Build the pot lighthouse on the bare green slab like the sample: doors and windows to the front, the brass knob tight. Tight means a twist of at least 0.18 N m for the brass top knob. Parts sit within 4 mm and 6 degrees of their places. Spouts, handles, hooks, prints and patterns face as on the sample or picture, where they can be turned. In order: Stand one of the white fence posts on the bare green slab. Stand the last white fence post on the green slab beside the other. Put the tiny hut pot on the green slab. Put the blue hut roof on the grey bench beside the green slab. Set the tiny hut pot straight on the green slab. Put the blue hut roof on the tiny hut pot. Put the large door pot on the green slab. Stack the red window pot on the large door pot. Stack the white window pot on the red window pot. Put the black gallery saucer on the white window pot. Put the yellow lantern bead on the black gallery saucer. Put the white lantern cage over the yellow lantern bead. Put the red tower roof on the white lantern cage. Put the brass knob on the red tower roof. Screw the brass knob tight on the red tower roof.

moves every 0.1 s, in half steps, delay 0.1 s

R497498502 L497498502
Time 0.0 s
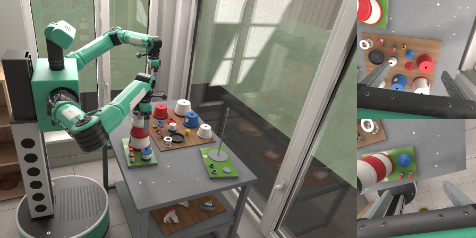C530 R474668524501600500534500406110e437628440 L475655637501600500466500594110e408613701

R497492502 L497494502
R497480500e501482502 L497480502e502484499
R497464500e501464502 L497464500e503468498
R496450501e502454503 L497450500e503458498
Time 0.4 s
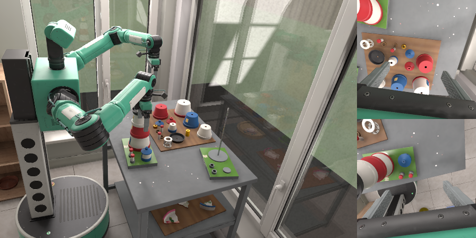C530 R474664524500600500534500406110e437625440 L475651637500600500466500594110e408609701

R497446502e504454505 L496448501e503458498
R498452501e502456503 L497454502e502460499
R498458501e502458503 L497458502e502462499
R497462502e504460502 L498462501e502464499
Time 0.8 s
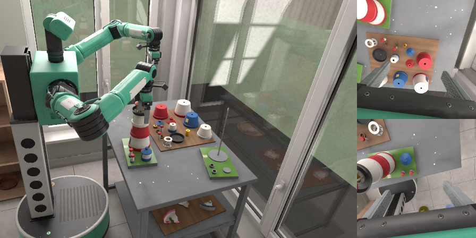C530 R474654524500600500534500406110e437615440 L475641637500600500466500594110e408600701

R497460502e504460502 L497460500e503462500
R496464501e503458500 L496464501e503462500
R497476500e501466502 L497476502e504472502
hold
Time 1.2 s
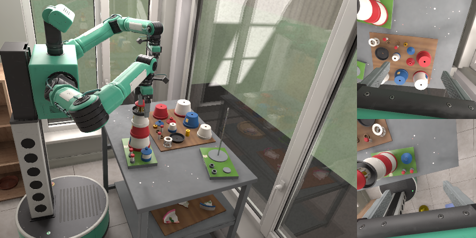C530 R474647524500600500534500406110e437607440 L475634637501600500466500594110e408592701

hold
hold
hold
hold
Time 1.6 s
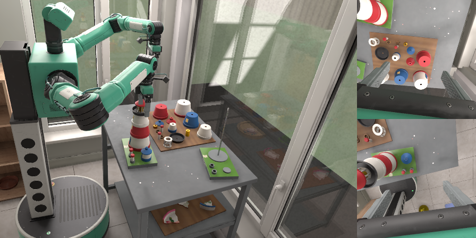C530 R474647524500600500534500406110e437607440 L475634637500600500466500594110e409592701

B500498497
B501491485
R497498500 B502481469
B502471453
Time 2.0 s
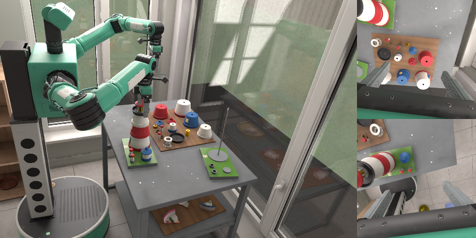C530 R473646517501600499530499404110e433607432 L479634629501600499471501596110e416592695

B502464441
B502459434
B502459433
B501461437
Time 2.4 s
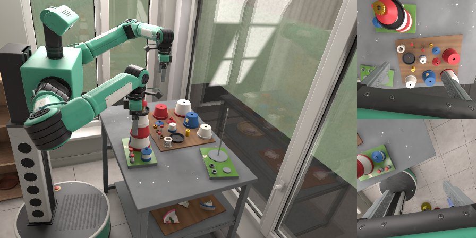C530 R466647477500600500511500401110e411607403 L493634586500600500489500599110e443592665

B501467445
B501475458
B501485474
B501493488
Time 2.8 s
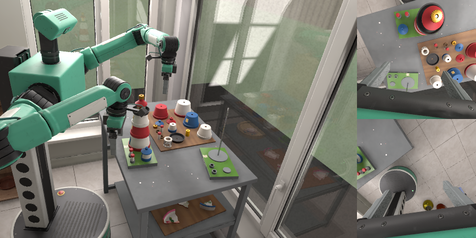C530 R457647451501600501499501400110e393607386 L497634556500600501502499600110e457592642

B505493486
B511486471
B516477454
B520470442
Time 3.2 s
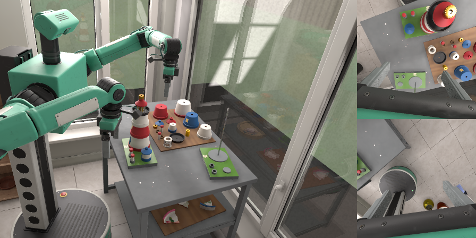C530 R453646441500600499491499400110e384607378 L502634542500600499510501600110e469592627

B522466435
B523465433
B521468436
B518472445
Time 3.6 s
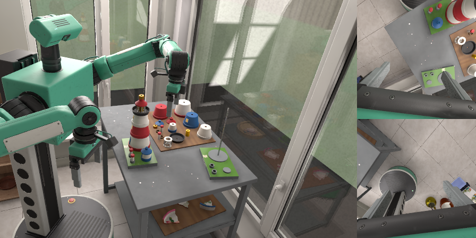C530 R439647406500600500471500404110e360607361 L507634496500600500529500596110e492592588

B513479458
B508487474
hold
hold
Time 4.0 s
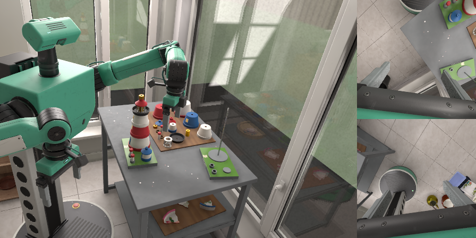C530 R431647393501600500463501407110e348607355 L506634477501600500537499593110e499592571

hold
hold
hold
hold
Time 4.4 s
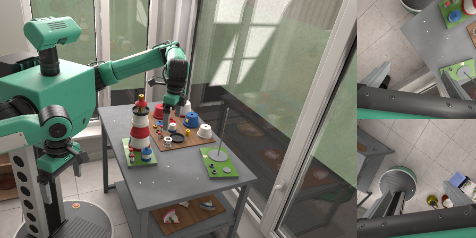C530 R431647394500600500464500407110e348607355 L506634478500600500537500593110e499592571

hold
hold
L495510524500494503460
L494526542500486507460
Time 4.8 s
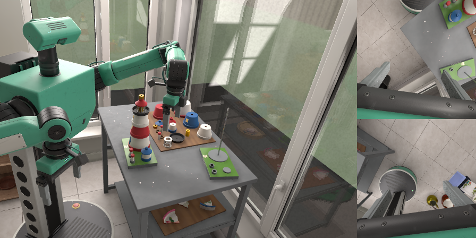C530 R431647394500600500464500407110e348607355 L506635479500600500535500594099e499593572

L491542564501478512460
L490550580502472513460
L489556588502468513472
L487556590504468515500e494534585
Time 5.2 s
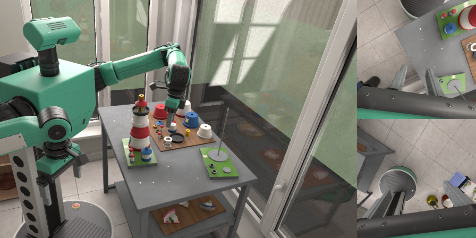C530 R431647394500600500464500407110e348607355 L504645495491600500516501599033e499599587

L487556590502468516500e488534587
L486556588501468514500e483538588
L486558588501470514500e479544588
L488556587499470516500e473548588
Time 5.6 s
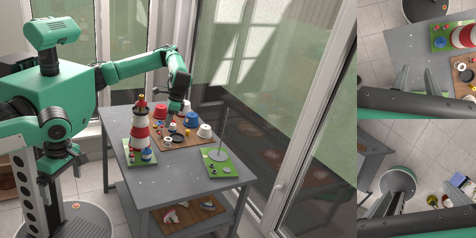C530 R431647394500600500464500407110e348607355 L502658513480598498493501600033e496607606

L489556586496468515500e465546589
R498498501 L489556586496468515500
L488556587498470514500
L488556584498470514500
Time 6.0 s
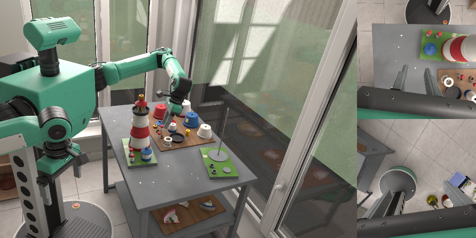C530 R431647394500600500464500407110e348607355 L500670532471595490470501595033e487618626

L490556583495468514500
L490556583492468513500
L491556584494468512500
L491554584494468512500
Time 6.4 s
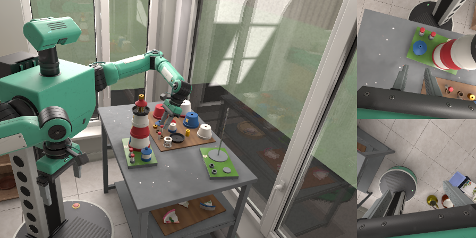C530 R431647394500600500464500407110e348607355 L498683549465591478448501585033e472627643

L490554583491470512500
L491556582491470512500
L493556580491468512500
L494556582490468510500
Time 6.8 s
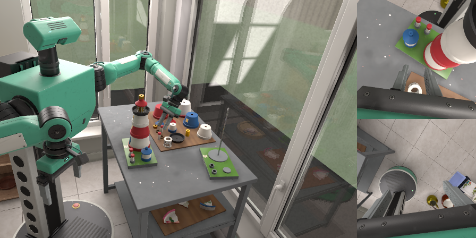C530 R431647394500600500464500407110e348607355 L497695567464586464430501571033e454633655

L493554583489470508500
L493554580490470507500
L495552576490470507500
L496548571490472507500e446508515
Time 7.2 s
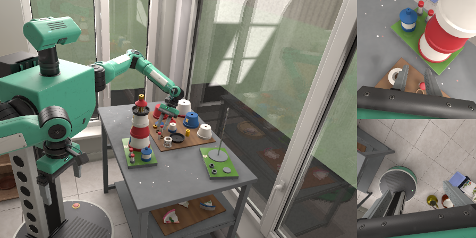C530 R431647394500600500464500407110e348607355 L495707584469580449415501553033e439635662

L496538558491478504500e458508511
L496526541494484502500e475504506
L497512520e487504502
L498504507e498502501
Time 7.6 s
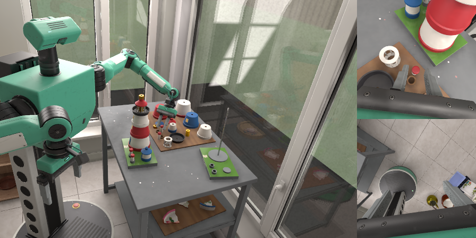C530 R431647395500600500464500407110e348607355 L495713594473577442409501542033e432636664

hold
hold
L497510490500500500500
L496522481500500503500
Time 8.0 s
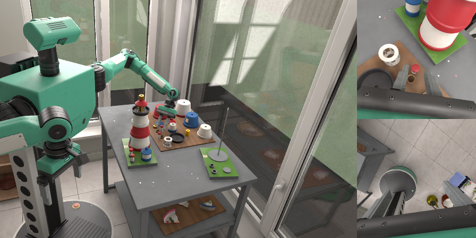C530 R431647394500600500464500407110e348607355 L495714593473577442409501543033e433636664

L494530479
L494532485
L494526489
L494518492
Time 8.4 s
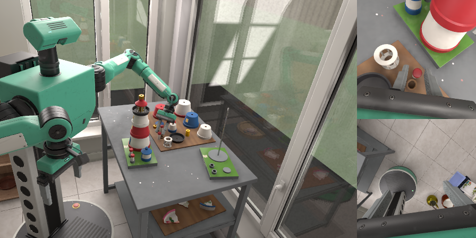C530 R431647394500600500464500407110e348607355 L494721589472576442410500543033e438636662

hold
L497502500
hold
L498498501502500499479
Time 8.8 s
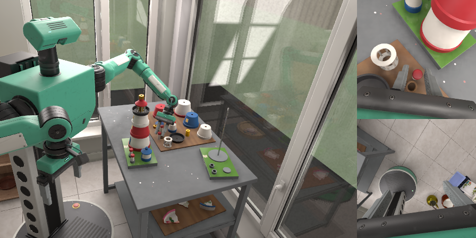C530 R431647394500600500464500407110e348607355 L494722589472576442410500543033e438636662

hold
L499498498
hold
hold
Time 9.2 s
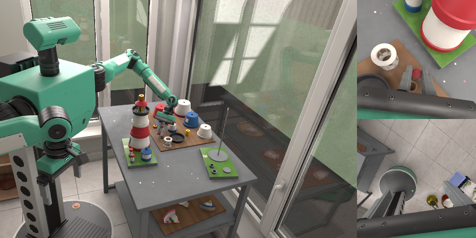C530 R431647394500600500464500407110e348607355 L494722589473577442410500543018e438636662

L497498500500500500490
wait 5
L497496500
hold
hold
hold
L497474500
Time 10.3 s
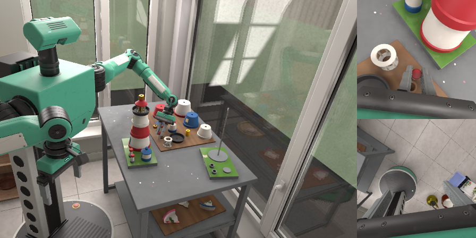C530 R431647394500600500464500407110e348607355 L494722589473577442410500543018e438636662

L497448492500498500500
L497436470500494500500
L498436441500488500500
L507444417498482501500
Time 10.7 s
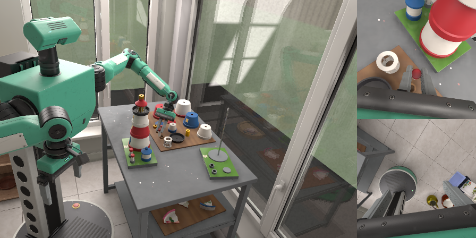C530 R431647395500600500464500407110e348607355 L494712585475577442408500540018e434635663

L522454403497476500500
L541466401499472498500
L559478405500468500500
L575492416500466500500
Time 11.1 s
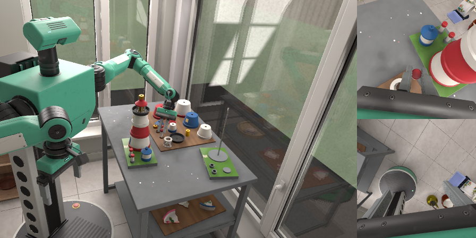C530 R431647394500600500464500407110e348607355 L500703565486577438403500522018e445635660

L587504427499466498500e585494461
Re500496500 L596512435499466498500e585490453
L599514438499466498500e586492448
L600516440499466498500e582496443
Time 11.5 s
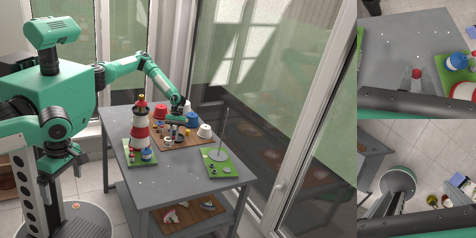C530 R431647394500600500464500407110e348607355 L519704549501576435400499498018e463633650

L598516441500466500500e579492438
L599516443502466499500e579492433
L601516444502466499500e576492428
L599518443502466499500e572488423
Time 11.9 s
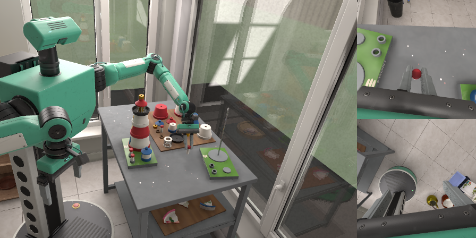C530 R431647394500600500464500407110e348607355 L540708535516576437403499474018e479632636

L599518445500468497500e572488413
L597516447500468497500e563488415
L590514450502470499500
L571510461502474499500
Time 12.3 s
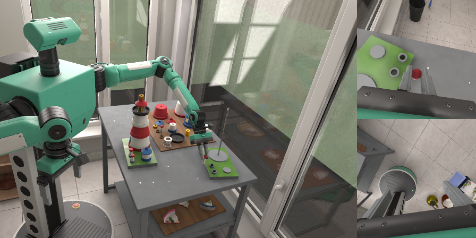C530 R431647394500600500464500407110e348607355 L561711523530576442412499452018e493630619

L551508474502482499500
L527504490502490499500
hold
hold
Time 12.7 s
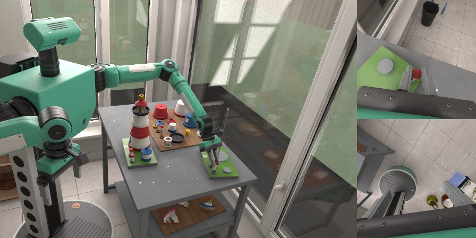C530 R431647394500600500464500407110e348607355 L570713518536576447418499443018e497629612

L498498501
L498500501
L498504501
L498508504499500498500
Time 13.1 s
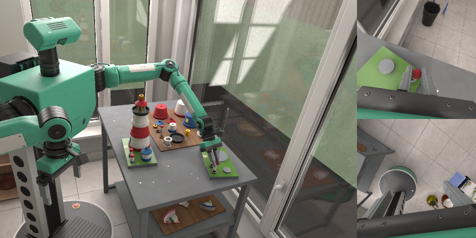C530 R431647394500600500464500407110e348607355 L570713518536576447418499443018e497629612

L499508506
L498510507
L498510504
L498510501
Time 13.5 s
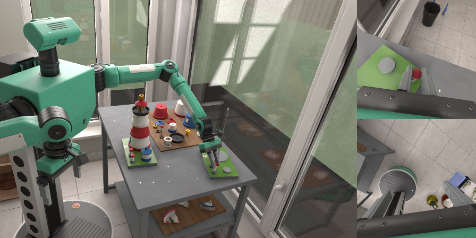C530 R431647394500600500464500407110e348607355 L570715519537576446418500443018e497630612

L497510500
L494514499
L494514499
L496510501
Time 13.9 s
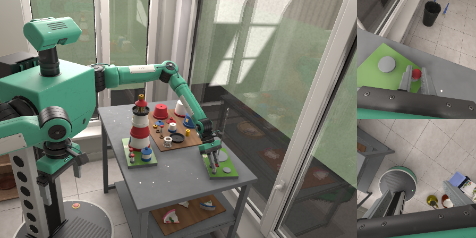C530 R431647394500600500464500407110e348607355 L571718519537576447418500443018e497632611

L496508501
L496510501
L497512500
hold
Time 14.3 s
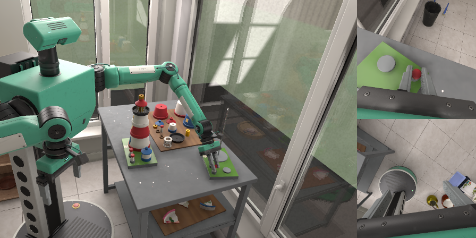C530 R431647394501600500464500407110e348607355 L571719519538575446418500443018e497632611

L500500500500500500500
L497500500
hold
hold
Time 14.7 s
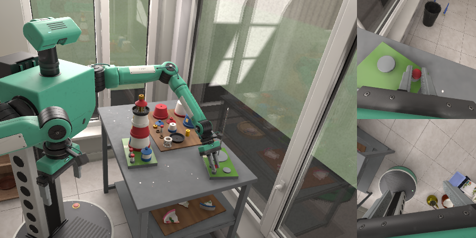C530 R431647394500600500464500407110e348607355 L571719519538575446418500443018e497632611

hold
hold
L496500501500500503514
hold
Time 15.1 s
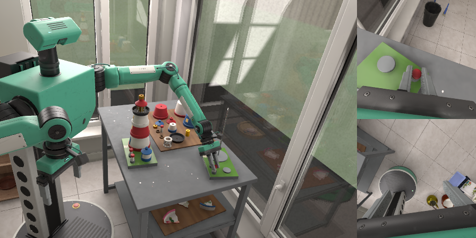C530 R431647394500600500464500407110e348607355 L570719519537576446418500443027e497632611

L497498500501500502500
hold
L498492501
L495476506499500498500
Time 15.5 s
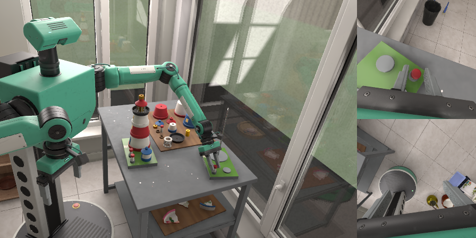C530 R431647394500600500464500407110e348607355 L570719519537576447418500443032e497632611

L489458516496502498500
L472454533499510498500
L457462553500520500500
L445472569500528500500
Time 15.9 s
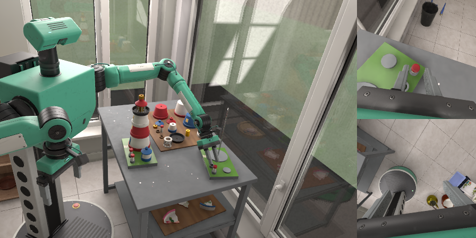C530 R431647394500600500464500407110e348607355 L565711525534575444414500449032e491631621

L437480580500534500500
L433484583500536500500
L431484585498536501500
L431486585498536501500
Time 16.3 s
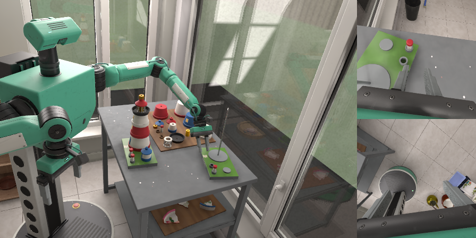C530 R431647394500600500464500407110e348607355 L552707543519575437404500472032e478635638

L431490585500536500500
L429494586501536502500
L429496586501536502500
L431498587500538500500
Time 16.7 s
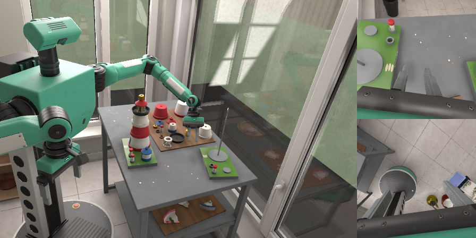C530 R431647394500600500464500407110e348607355 L538706561502576435400500497032e464636649

L431502587500538500500
L431504587501536502500
L431508587501536502500
L432512589501536502500
